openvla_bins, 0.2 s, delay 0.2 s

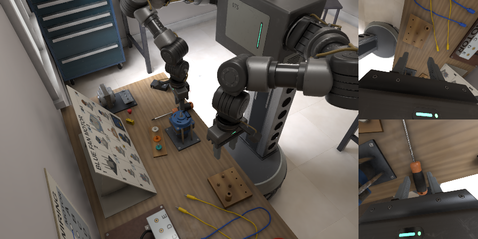R 2 -64 1221, 5 68 73, -37 -67 64, 44. L 140 94 835, 5 67 74, -82 45 -36, 50. Base. Camera 895, -5 -68 -74

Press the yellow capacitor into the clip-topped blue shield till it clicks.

97 132 119 129 147 149 69 128 128 128 128 128 128 116 128 128 128
